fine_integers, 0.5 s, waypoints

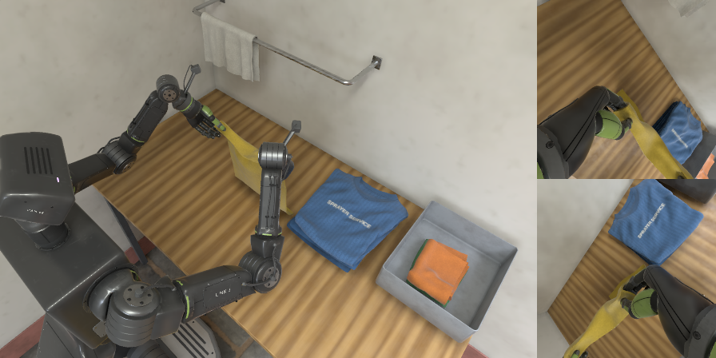R 608 -86 1106, 28 82 -49, 40 -57 -72, 0, tips 13 43 122, 21 56 125, 4 56 124, -13 52 122, -28 54 109. L 608 128 1099, 27 -82 -50, -39 -57 73, 0, tips 14 -44 121, 21 -58 125, 4 -58 124, -12 -54 122, -28 -56 110. Base. Camera 22 -596 1924, 48 43 -76, 66 -75 0
60764,-8637,110554,-21148,-2812,-5528,0,1345,4290,12228,2069,5558,12496,387,5582,12446,-1253,5165,12180,-2780,5373,10892,60779,12763,109922,21241,-2794,5279,0,1444,-4437,12143,2108,-5795,12519,416,-5803,12400,-1242,-5379,12168,-2794,-5617,10955,0,0,0

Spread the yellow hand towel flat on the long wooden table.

58777,-8714,108952,-21210,-2721,-5327,0,1701,5628,11665,2005,4587,12115,421,5120,12228,-1254,5160,12181,-2773,5370,10893,58771,12839,108297,21274,-2641,5029,0,1727,-5556,11670,2053,-4770,12131,433,-5578,12313,-1243,-5451,12169,-2775,-5649,10956,5,-1,0
